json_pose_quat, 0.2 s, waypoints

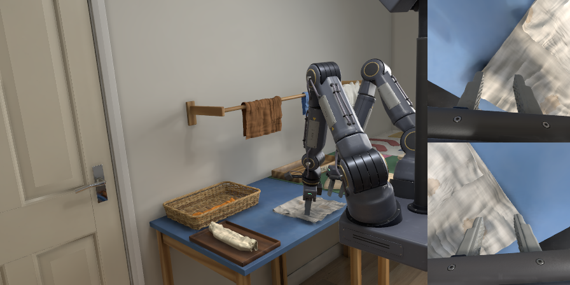R 379 -144 51, 25 12 -96, -55 -80 -24, 40. L 374 61 52, 25 -11 -96, 56 -80 23, 40. Base. Camera -476 1191 631, 76 -62 -20, -64 -76 -9
{"right": {"position": [0.379, -0.144, 0.051], "rotation": [0.095, -0.943, 0.303, -0.101], "gripper": 0.040}, "left": {"position": [0.374, 0.061, 0.052], "rotation": [0.091, 0.942, 0.306, 0.101], "gripper": 0.040}, "base": [0.000, 0.000, 0.000]}

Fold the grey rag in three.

{"right": {"position": [0.370, -0.141, 0.047], "rotation": [0.062, -0.968, 0.231, -0.081]}, "left": {"position": [0.365, 0.059, 0.048], "rotation": [0.062, 0.967, 0.234, 0.080]}}
